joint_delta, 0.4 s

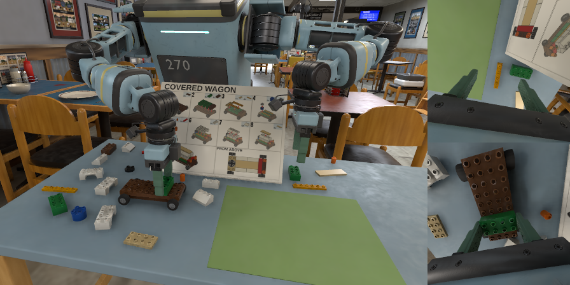R joints 101 -3 -101 72 -102 76 -24, 472 78 48, 0 1 -100, -98 -19 0, 63. L joints 127 97 -124 137 -108 76 143, 286 403 117, 1 0 -100, -99 -16 -1, 81. Torso joints 414. Base. Camera 982 383 401, -88 -29 -37, -32 95 2

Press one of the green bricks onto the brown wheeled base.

R500502496504498501503488 L488540500501490489464500 T499 B500500500
